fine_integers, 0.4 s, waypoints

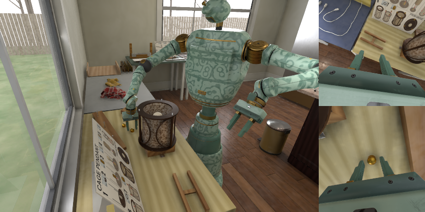R 511 -285 27, 0 0 -100, 87 -50 0, 45. L 484 337 283, 59 -22 -78, -35 -94 0, 47. Base. Camera 1152 499 698, -68 -58 -45, -66 75 2
51102,-28466,2670,27172,15746,-96,4478,48419,33700,28331,28156,-5049,9891,4659,0,0,0

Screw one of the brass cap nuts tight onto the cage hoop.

51051,-28405,1624,27160,15750,-67,4478,48416,33688,28341,28154,-5051,9894,4659,6,2,-1
